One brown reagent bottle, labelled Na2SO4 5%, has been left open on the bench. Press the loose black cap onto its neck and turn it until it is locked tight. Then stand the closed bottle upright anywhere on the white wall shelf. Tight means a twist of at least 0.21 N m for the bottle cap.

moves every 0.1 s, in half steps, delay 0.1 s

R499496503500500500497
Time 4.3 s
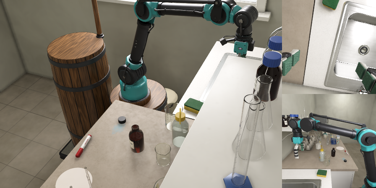C537 R592698549500600500544500590116

R479500503500494500500
R448502502500482500491
R415504500500472500500
R390506500500464500485
R375508502500460500500
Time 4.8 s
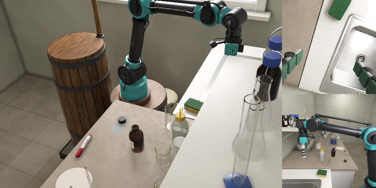C537 R575699548500600500525500597100

R372508501500458500495
R372508501498458501500
R372508501499458503493
R372510501499458503500
R371510499499458503493
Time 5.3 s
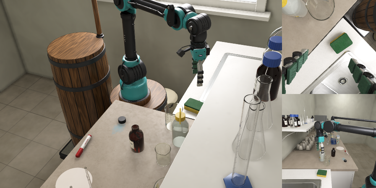C537 R539703548501600500484500599089

R372508501499458503500
R372508501499458503494
R371510499499458503500
R371512499499458503495
R374518500499460503500
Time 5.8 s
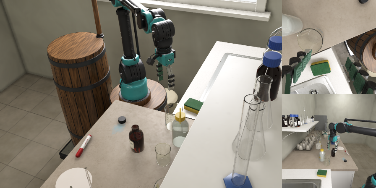C537 R504707547501600500446500584073

R376528501499464503497
R380540499499470503500
R384554498499476503500
R396566499499482503500
R409572501499488503500
